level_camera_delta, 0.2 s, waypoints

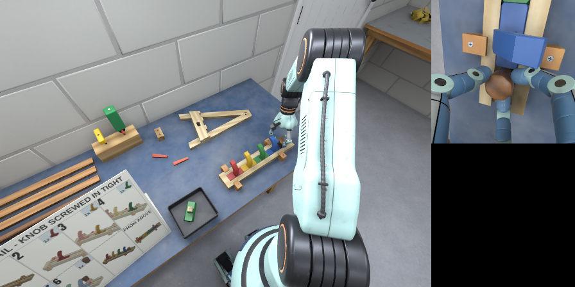R 301 712 515, 5 95 -31, -16 31 94, 29, tips 0 -24 147, 16 10 145, -20 12 147. Base. Camera 760, 0 82 58, 100 0 0

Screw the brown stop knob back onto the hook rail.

R500500500498554500485t500511495i492496496m512491494 B500500500
